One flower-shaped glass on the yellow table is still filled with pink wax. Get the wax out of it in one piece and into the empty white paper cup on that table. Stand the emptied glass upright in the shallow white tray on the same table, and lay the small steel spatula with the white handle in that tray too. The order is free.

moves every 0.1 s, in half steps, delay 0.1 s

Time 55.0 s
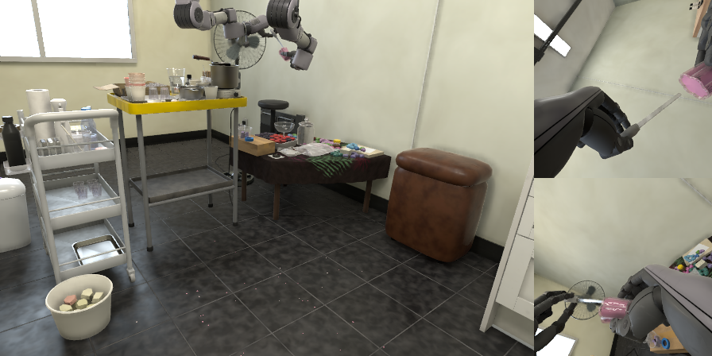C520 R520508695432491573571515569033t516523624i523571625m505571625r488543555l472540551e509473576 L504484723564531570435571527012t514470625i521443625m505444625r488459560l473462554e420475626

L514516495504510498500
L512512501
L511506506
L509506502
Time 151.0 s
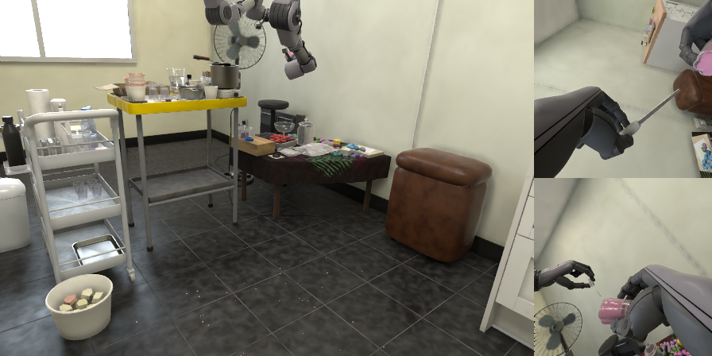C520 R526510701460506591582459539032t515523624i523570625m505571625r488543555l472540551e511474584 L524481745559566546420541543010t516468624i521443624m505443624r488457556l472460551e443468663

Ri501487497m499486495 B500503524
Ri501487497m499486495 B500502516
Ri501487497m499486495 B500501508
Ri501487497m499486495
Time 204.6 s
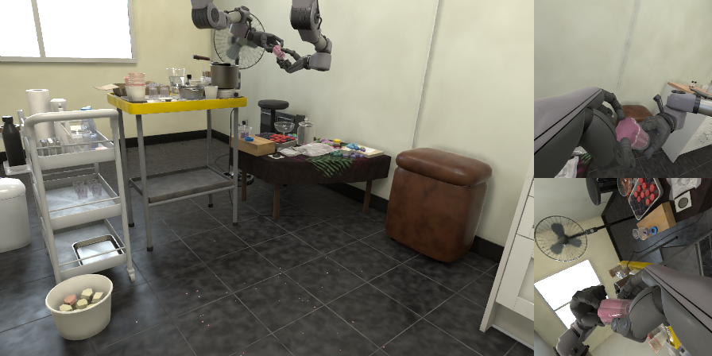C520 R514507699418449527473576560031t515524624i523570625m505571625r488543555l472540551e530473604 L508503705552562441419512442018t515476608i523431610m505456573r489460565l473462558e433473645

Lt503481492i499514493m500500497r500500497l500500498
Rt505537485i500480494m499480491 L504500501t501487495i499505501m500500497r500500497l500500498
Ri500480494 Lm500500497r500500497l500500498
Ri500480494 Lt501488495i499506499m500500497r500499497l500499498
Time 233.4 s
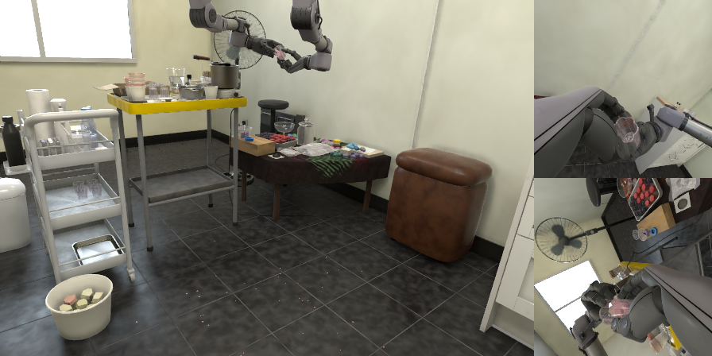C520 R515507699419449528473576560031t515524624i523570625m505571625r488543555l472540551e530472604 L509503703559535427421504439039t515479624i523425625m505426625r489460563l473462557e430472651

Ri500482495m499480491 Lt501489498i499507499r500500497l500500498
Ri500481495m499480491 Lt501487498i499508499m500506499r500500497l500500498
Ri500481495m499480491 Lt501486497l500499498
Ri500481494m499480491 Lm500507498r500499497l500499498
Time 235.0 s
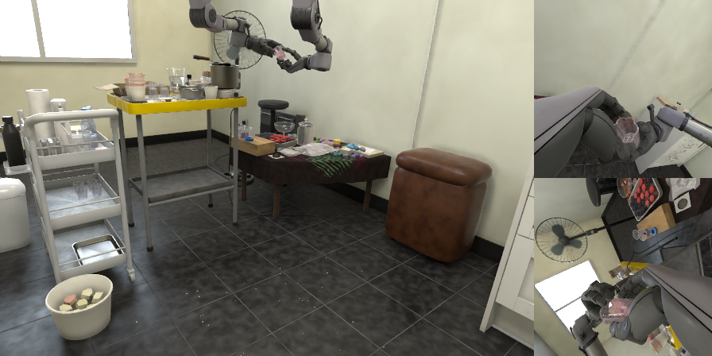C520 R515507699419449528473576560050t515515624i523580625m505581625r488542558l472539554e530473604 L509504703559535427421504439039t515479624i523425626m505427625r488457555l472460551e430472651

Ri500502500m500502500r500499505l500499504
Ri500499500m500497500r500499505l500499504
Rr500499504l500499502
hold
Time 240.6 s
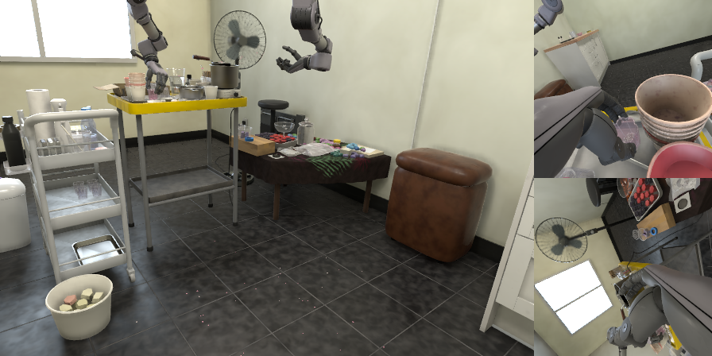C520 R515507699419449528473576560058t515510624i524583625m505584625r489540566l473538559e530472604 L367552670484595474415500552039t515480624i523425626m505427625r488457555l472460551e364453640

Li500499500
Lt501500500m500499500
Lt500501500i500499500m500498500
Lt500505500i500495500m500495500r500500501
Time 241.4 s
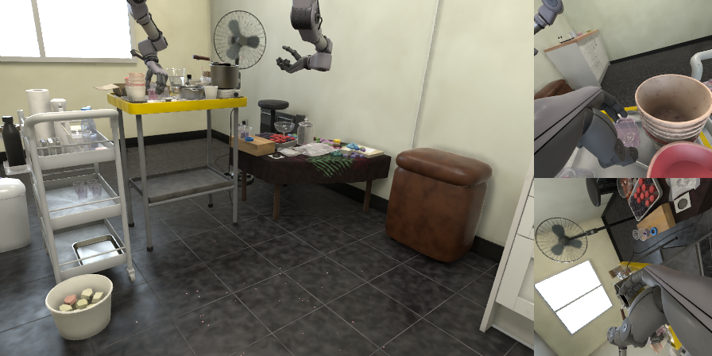C520 R515507699419449528473576560058t515510624i524583625m505584625r489540566l473538559e530473604 L367552670484595474415500552054t515487624i524418626m505419625r489460560l472461554e364453640

Ll500501504
Ll500501504
Lr500500501
L500494500l500501501
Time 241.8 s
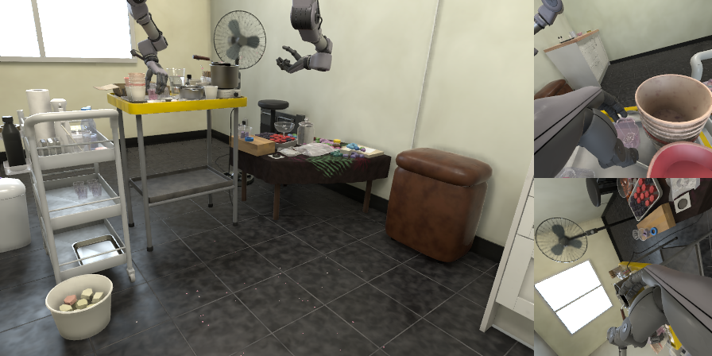C520 R515507699419449528473576560058t515510624i524583625m505584625r489540566l473538559e530473604 L367552670484595474415500552054t515488624i524418626m505419625r489460565l473462558e364453640

L498482499
L501464498
L508448496
L523434490
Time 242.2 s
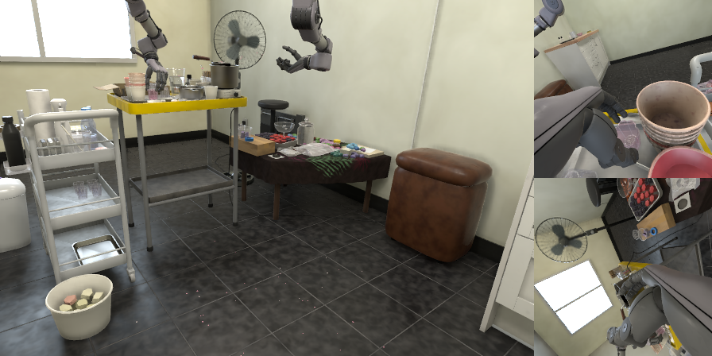C520 R515507699419449528473576560058t515510624i524583625m505584625r489540566l473538559e530472604 L367548670483595474415499552054t515488624i524418626m505419625r489460566l473463559e360449639

L542422482
L556422478
L560424476
L550438478
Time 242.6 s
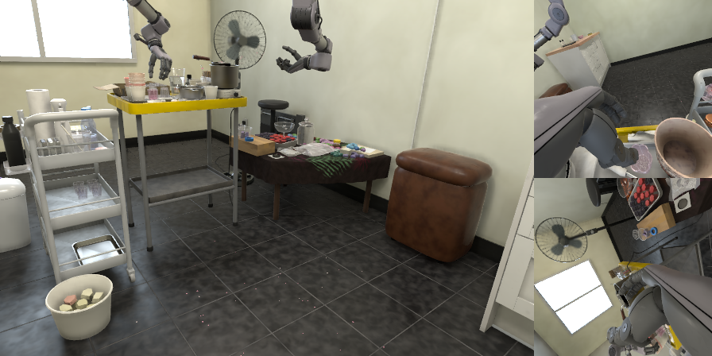C520 R515507699419449528473576560058t515510624i524583625m505584625r489540566l473538559e530472604 L376531666483595474415499553054t515488624i524418626m505419625r489460566l473463559e345429639

L532460485
L519478492
L508490496
hold
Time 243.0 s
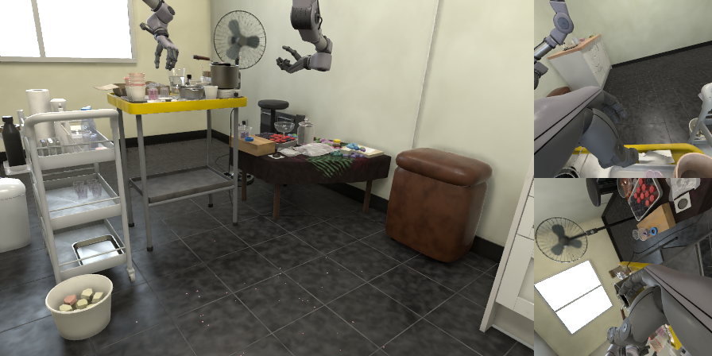C520 R515507699419449528473576560058t515510624i524583625m505584625r489540566l473538559e530472604 L382524663483595474415499553054t515488624i524418626m505419625r489460566l473463559e342421643

L500500500
hold
hold
hold
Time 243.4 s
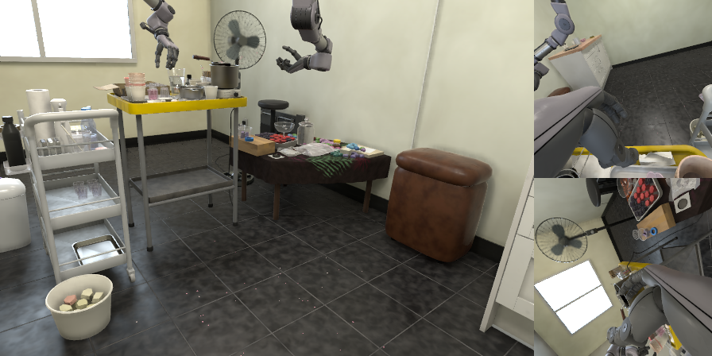C520 R515507699419449528473576560058t515510624i524583625m505584625r489540566l473538559e530473604 L382524663484595474415500552054t515488624i524418626m505419625r489460566l473463559e342421643

hold
hold
hold
hold
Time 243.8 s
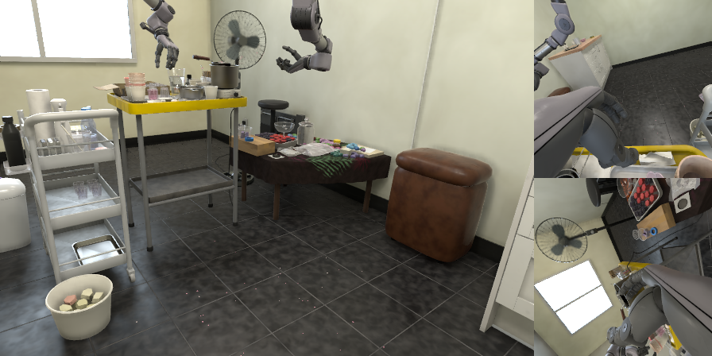C520 R515507699419449528473576560058t515510624i524583625m505584625r489540566l473538559e530473604 L382524663484595474415500552054t515488624i524418626m505419625r489460566l473463559e342421643

hold
hold
hold
hold
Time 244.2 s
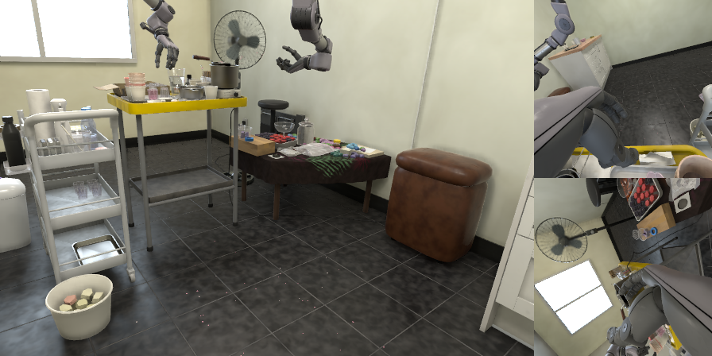C520 R515507699419449528473576560058t515510624i524583625m505584625r489540566l473538559e530473604 L382524663484595474415500552054t515488624i524418626m505419625r489460566l473463559e342421643

hold
hold
hold
hold
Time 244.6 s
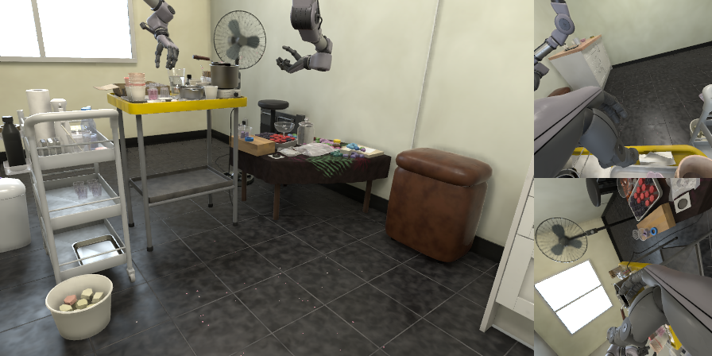C520 R515507699419449528473576560058t515510624i524583625m505584625r489540566l473538559e530473604 L382524663484595474415500552054t515488624i524418626m505419625r489460566l473463559e342421643

done
